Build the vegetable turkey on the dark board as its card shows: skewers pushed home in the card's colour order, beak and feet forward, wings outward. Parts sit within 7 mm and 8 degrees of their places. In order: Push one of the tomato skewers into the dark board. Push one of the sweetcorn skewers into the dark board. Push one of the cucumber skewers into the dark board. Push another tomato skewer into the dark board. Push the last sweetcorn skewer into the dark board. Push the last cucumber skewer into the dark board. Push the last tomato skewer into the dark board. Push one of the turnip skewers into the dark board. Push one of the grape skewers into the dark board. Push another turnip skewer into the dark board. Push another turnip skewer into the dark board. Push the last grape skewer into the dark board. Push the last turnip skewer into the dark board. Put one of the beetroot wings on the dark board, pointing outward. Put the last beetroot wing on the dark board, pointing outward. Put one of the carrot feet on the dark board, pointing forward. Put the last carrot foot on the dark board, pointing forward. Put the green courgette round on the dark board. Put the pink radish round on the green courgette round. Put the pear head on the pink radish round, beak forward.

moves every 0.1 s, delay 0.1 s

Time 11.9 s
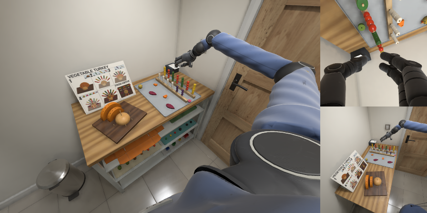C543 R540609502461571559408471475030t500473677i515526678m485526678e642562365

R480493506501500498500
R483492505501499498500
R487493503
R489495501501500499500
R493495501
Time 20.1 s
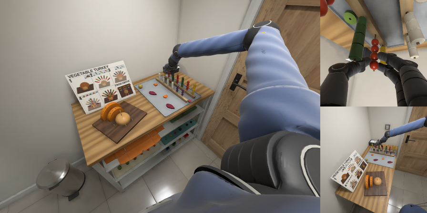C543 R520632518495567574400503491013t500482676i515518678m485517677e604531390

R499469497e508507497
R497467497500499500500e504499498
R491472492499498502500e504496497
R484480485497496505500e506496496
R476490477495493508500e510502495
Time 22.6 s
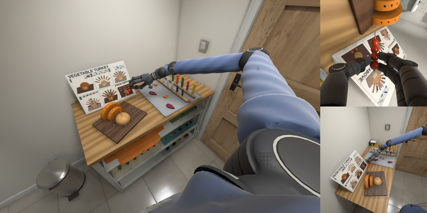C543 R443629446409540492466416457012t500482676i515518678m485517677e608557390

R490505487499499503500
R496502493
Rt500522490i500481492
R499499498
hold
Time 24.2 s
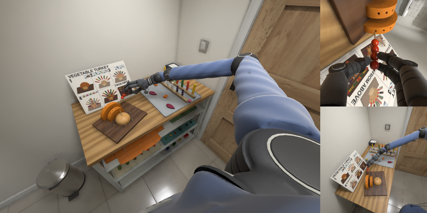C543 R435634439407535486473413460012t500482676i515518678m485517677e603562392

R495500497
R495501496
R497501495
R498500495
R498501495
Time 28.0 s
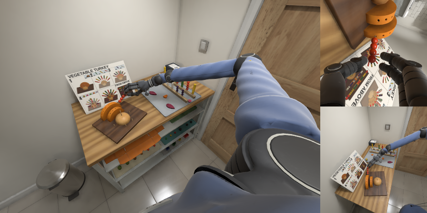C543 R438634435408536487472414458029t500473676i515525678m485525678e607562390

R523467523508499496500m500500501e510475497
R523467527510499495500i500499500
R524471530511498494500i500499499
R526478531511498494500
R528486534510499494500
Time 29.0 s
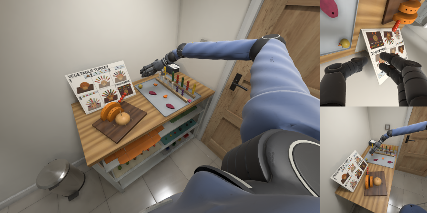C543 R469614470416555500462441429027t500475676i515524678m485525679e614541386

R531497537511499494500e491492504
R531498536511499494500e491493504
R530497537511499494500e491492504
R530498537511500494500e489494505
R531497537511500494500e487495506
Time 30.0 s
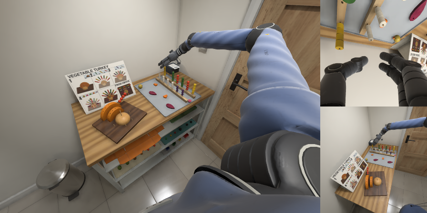C543 R504615514428567521457482411027t500475676i515524678m485525679e606533389

R524511530509500495500
R519513523508500496500
R511509514506500497500
R506505507504501498500
R502501502
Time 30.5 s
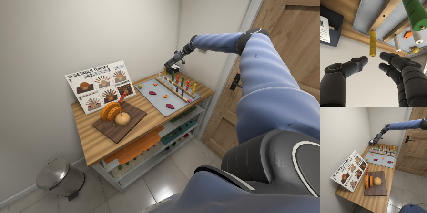C543 R517622530433568529459499409027t500475676i515524678m485525678e600538392

hold
hold
R497501499
R495505500501500499500
R492509501
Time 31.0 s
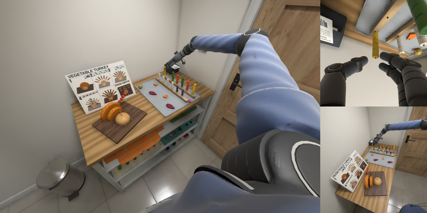C543 R517624531434568531458500409027t500475676i515524678m485525678e599539393

R489511501501499499500
R489512501502499498500
R491512501t500503500i500497500m500495499
R495507500t500504500i500496500m500494499
R497503499t500504501m500494500
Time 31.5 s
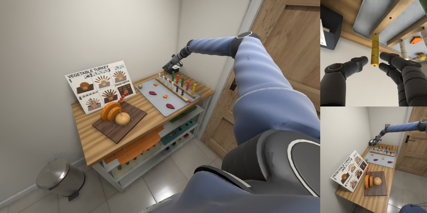C543 R512631533435569532459503409026t500475676i515524678m485524678e595542395

R498500499t500504500i500496500m500495500
Rt500505500i500496500m500495500
Rt500505500m500495500
R500498498t500500499i500496501m500500499
Rt500505498i500498499m500496498
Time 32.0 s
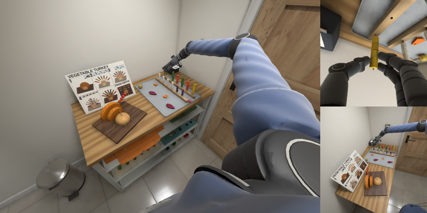C543 R511632533435569532459504409015t500481677i515518678m485517679e594543395

Rt500514494i500492496m500489495
Rt500523490i500486493m500483493
Rt500524489i500483493m500481492
R499496498
R499495498t500522490
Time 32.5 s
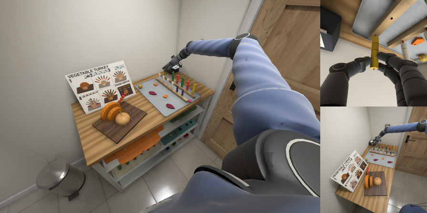C543 R512633533435569532459504409011t500483676i515517677m485517678e594543395

R499492498m500480492
R499489498
R499480498
R499472498
R498466497
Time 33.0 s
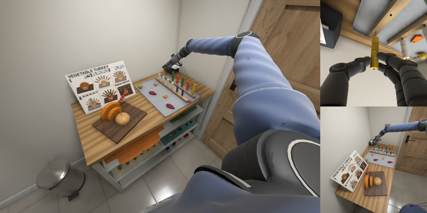C543 R511628533435569532459504409011t500483676i515517677m485517678e595541395

R497465494499500500500
R493464489498501501500e498485499
R487465484497501502500e502485497
R481467476495501503500e503488497
R477469470493501503500e505489496
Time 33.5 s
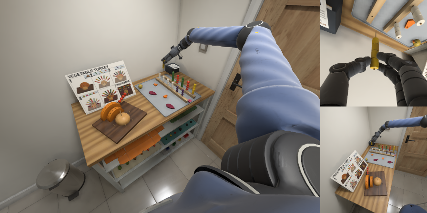C543 R508610529435569531458501409010t500484676i515516677m485516678e598531392

R474474466493501503500
R472480464493501504500
R470487462492501504500
R468493460492501504500
R468497459493501504500e506505498
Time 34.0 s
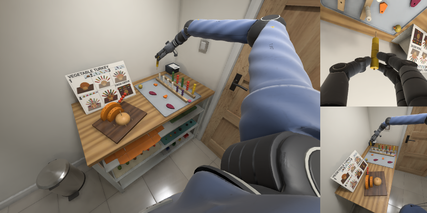C543 R493598510431568524455486412010t500484676i515516677m485516678e605526388

R468499458493501504500e505504498
R467498458492501504500e504506499
R468498458492501504500e503508500
R468498459493501504500e503508500
R468499459493501504500e501508501
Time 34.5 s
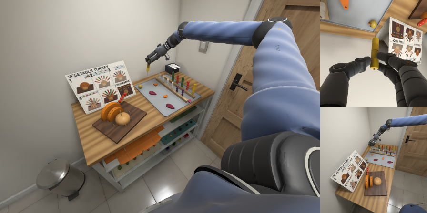C543 R475597488427566518454471416010t500484676i515516677m485516678e610528386

R467498458493500504500e499508502
R468498458493501504500e499508502
R468499459493501504500e499507502
R468499459493501505500e496507503
R468500459493501505500
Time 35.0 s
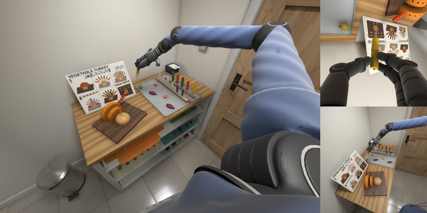C543 R458598465423563511454457422010t500484676i515516677m485516678e611531387

R470504459492501504500
R471511462492501504500
R472518464493501504500e492514506
R474525466494501504500e492516506
R477528469494501504500e492519506
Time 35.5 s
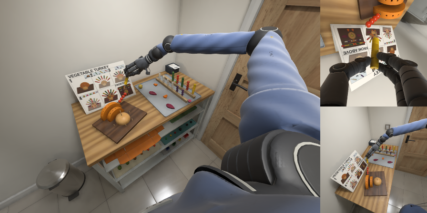C543 R441603444419558505455443431010t500484676i515516677m485516678e608536389

R481527473495501504500e493518505
R485522477496501503500
R490515484
R495508491
R498502496
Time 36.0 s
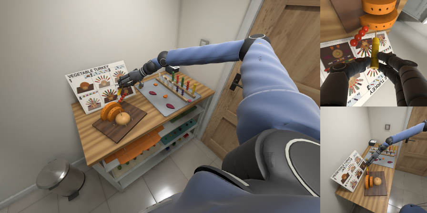C543 R431616431416554502457436437010t500484676i515516677m485516678e604543392

hold
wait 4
R499499499
hold
hold
hold
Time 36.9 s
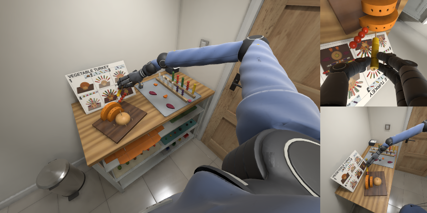C543 R430617431416554502457436437010t500484676i515516677m485516678e603544392

R499499498500499499500
R499500497499497497500
R498502496498497497500
R497502497
R496501497
R496501497
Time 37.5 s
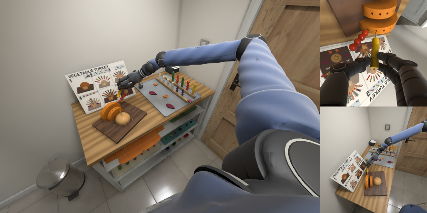C543 R430619430417556498457436437010t500484676i515516677m485516678e601543393

R496502497
R496502497
R497502497
R498502496
R499502495
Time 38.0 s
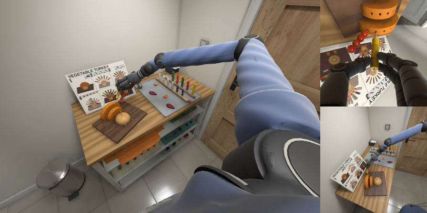C543 R428621429418557498457436436010t500484676i515516677m485516678e599544394

R499502495
R499502496
R498502496
R498502496
R498502496
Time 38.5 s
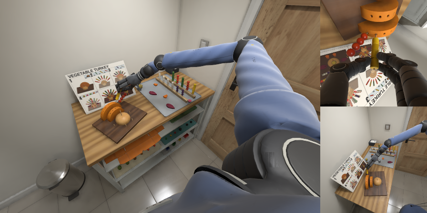C543 R427623428417556498457436436010t500484676i515516677m485516678e599545394

R498502496
R498502496
R498502496
R498502496
R498502496
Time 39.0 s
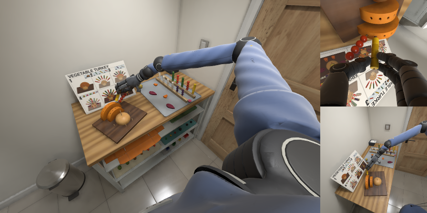C543 R426625426417556498457436436010t500484676i515516677m485516678e598546394

R498502496
R498502496
R500498499
hold
hold
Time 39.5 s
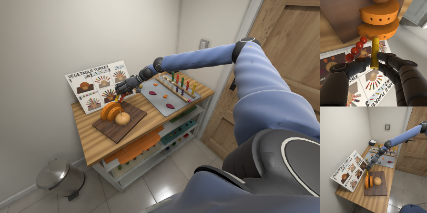C543 R426625426417556498457436437010t500484676i515516677m485516678e598547395

hold
hold
hold
R500499498t500512495i500491497m500489496
Rt500501500i500499500m500499500
Rt500499500i500501500m500501500
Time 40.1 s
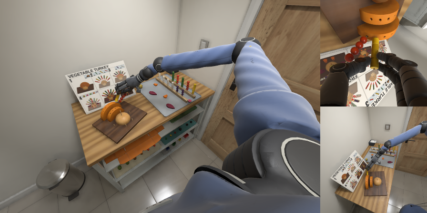C543 R426625426417556498457436436010t500484676i515516677m485516678e598547394

Rt500498500i500503500m500502500
Rt500497500i500504500m500503500
Rt500494499i500507500m500506499
Rt500494500i500506501m500506500
Ri500503501
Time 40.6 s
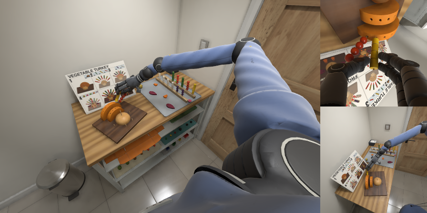C543 R426625426418557498457436436020t500478676i515521677m485520678e598547394

hold
hold
R501496499
R504493501
R509490504501500499500
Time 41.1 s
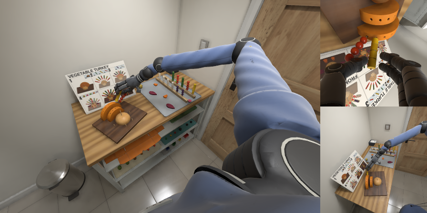C543 R426625426418556498457436436027t500474676i515524678m485524678e598547394

R517486508
R525485513502500499500
R532488520504501498500e520491490
R537493525506501496500
R539495527507501496500
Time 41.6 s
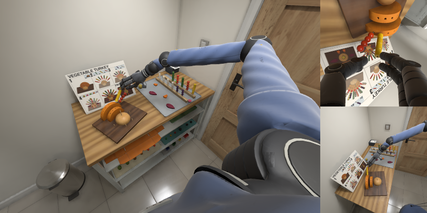C543 R438620433419558501456439435027t500474676i515524678m485524678e607543390

R541498528507501495500
R541498528507501495500e519497489
R541498528507502496500e520495488
R541498528507502496500
R541497528507501495500
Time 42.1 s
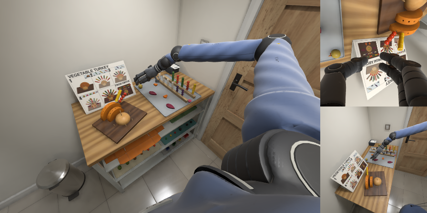C543 R461619449423563511450452428027t500474676i515524678m485524678e619541383

R541497529508502495500
R541497529508502495500e514498490
R541498528507501495500e513499491
R541498528507502495500e513501491
R541498528507502495500e511501492
